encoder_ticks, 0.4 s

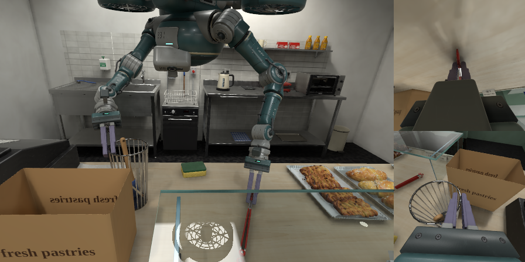R joints 45 -6 -55 36 -90 28 -64, 460 134 1115, 39 77 -51, 88 -47 -5, 9. L joints -41 37 2 79 18 -11 -144, 149 438 938, 49 20 -85, -38 93 1, 9. Torso joints 850. Camera 685 656 1395, -70 -61 -37, -67 74 4
2562,1976,1426,2460,1019,2370,1325,9,1576,2470,2071,2942,2249,1924,406,9,850

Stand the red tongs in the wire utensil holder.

2558,1972,1433,2451,1027,2369,1307,7,1542,2436,2111,3001,2244,1891,375,6,851
